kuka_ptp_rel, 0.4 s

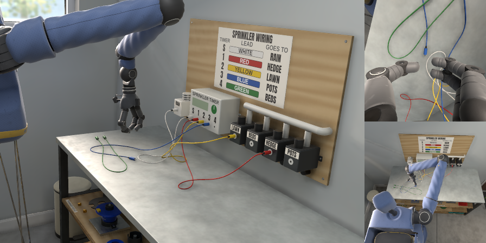R joints 110 20 -120 118 -66 4 154, 640 -51 1018, 4 -7 -100, 86 51 0, 24, tips 0 -24 159, 15 23 160, -15 23 160. Torso joints 806. Base. Camera -160 -1661 1583, 53 80 -27, 84 -54 6

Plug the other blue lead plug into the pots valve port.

PTP_REL {A1 -2.25, A2 0.13, A3 -1.57, A4 -0.81, A5 1.23, A6 -3.00, A7 -2.15}
